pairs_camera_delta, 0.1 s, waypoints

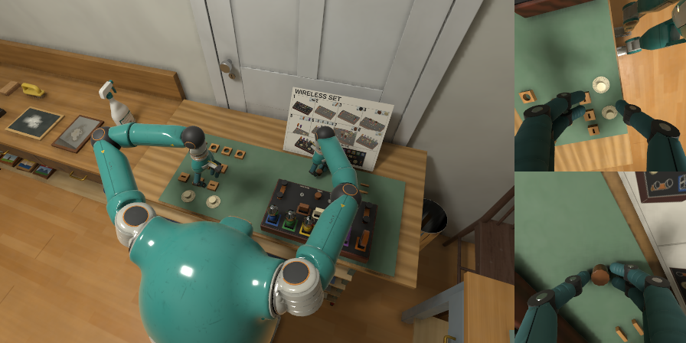R 275 -3 1290, 9 57 82, 77 -56 31, 29, tips 0 -23 146, 12 22 147, -12 24 147. L -181 28 1098, 8 57 82, -58 69 -43, 42, tips 0 30 145, 12 -29 147, -12 -29 147. Base. Camera 1118, -8 -56 -82

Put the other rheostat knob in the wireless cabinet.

R: position x=+0 y=-1 z=+0 rotation rx=+0.1 ry=-0.3 rz=+0.0 grip=-14 thumb thumb_x=+0 thumb_y=+7 thumb_z=+0 index index_x=+0 index_y=-7 index_z=+0 middle middle_x=+0 middle_y=-7 middle_z=+0 | L: position x=+1 y=+0 z=+0 rotation rx=-0.2 ry=+0.3 rz=-0.1 grip=-1 thumb thumb_x=+0 thumb_y=+0 thumb_z=+0 index index_x=+0 index_y=+0 index_z=+0 middle middle_x=+0 middle_y=+0 middle_z=+0 | base forward=+0 left=+0 turn_left=+0.0
